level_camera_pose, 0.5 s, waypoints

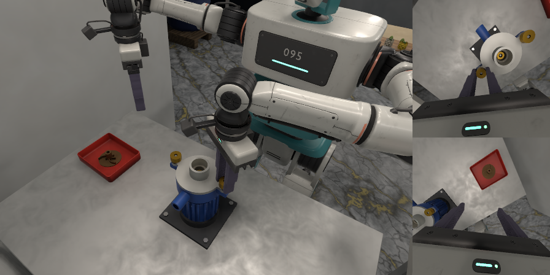R -187 440 630, 0 100 0, -27 0 96, 100. L 55 506 373, 0 100 0, -42 0 91, 27. Base. Camera 708, 1 69 72, 100 -2 0
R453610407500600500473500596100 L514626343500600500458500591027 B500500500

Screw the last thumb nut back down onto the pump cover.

L514626343500600500482500598039
